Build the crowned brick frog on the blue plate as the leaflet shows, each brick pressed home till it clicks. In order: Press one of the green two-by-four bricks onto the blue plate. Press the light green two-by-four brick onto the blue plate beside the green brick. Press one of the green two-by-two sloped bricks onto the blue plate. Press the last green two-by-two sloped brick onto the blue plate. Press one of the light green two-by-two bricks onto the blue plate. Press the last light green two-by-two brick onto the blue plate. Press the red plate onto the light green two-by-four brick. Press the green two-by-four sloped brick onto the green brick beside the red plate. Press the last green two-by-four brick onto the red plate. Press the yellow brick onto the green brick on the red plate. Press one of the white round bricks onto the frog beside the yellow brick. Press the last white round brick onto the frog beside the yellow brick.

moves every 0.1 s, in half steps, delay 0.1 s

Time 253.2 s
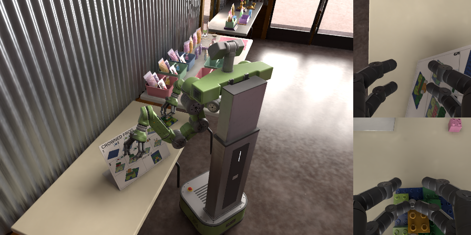C537 R478798648460578452423500564028t518478647i518522647m482510643r482490643e569766641 L438764508467577445414499551043t518529646i518470647m482470647r482530646e502777558

Rm500511501r500489501
Rm500508504r500492504
Rm500503503r500497503
Rm500500503r500500503
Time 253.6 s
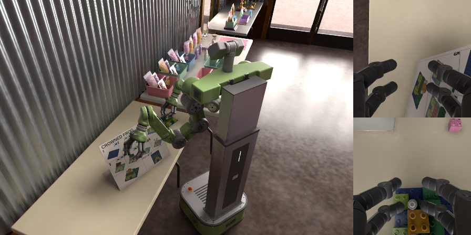C537 R478798648460578452423500564028t518478647i518522647m482521643r482479643e568766641 L438764508467577445414499551043t518529646i518470647m482470647r482530646e502777558

Rr500501502
hold
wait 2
R506476505t500495500i500506500m500506501r500494500
R513454512t500489500i500511500m500512501r500489500
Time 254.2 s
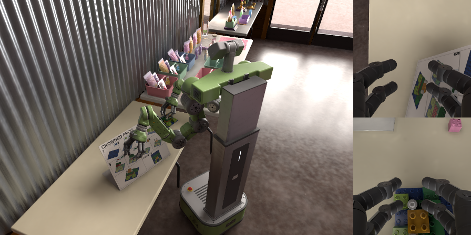C537 R478798648461578452423500564028t518478647i518522647m482521646r482478646e568765641 L438764508467577445414499551043t518529646i518470647m482470647r482530646e502777558

R527444527t500486500i500514500m500515500r500486500
R537446540
R539450544r500494500
R536456542m500502500
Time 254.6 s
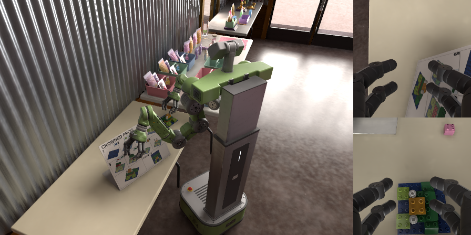C537 R483788654460578452423500564054t518464647i518535647m482535647r482466647e570761643 L438764508467577445414499551043t518529646i518470647m482470647r482530646e502777558

R533462537
R529466531
R524472525
R517476520
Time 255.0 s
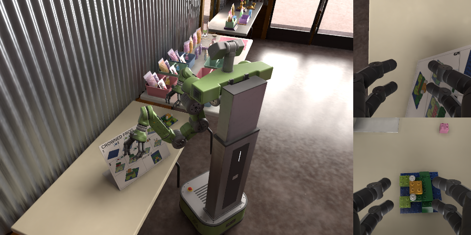C537 R490779662460578452423500564057t518463647i518536647m482537647r482463647e572756647 L438764508467577445414499551043t518529646i518470647m482470647r482530646e502777558

R512482514
R510488507
R508494503
hold
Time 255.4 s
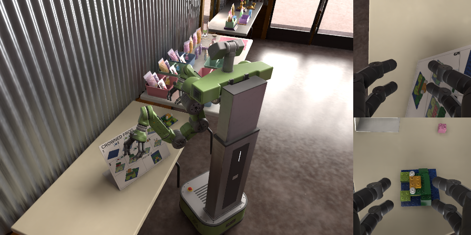C537 R492775665460578452423500564058t518463647i518537647m482537647r482463647e572753648 L438764508467577445414499551043t518529646i518470647m482470647r482530646e502777558

R503500500
hold
hold
hold
